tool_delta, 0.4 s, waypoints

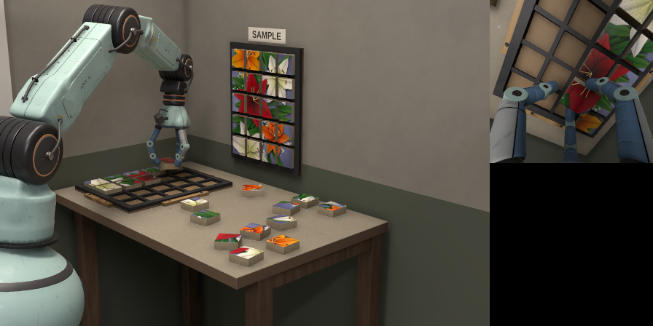R -204 478 1829, -7 98 -16, -67 7 74, 51, tips 0 -31 146, 31 15 146, -31 15 146. Base. Camera 542, 0 26 97, 100 1 0

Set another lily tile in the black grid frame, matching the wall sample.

R500505505500500498485t500500500i494499499m507499499 B500500500
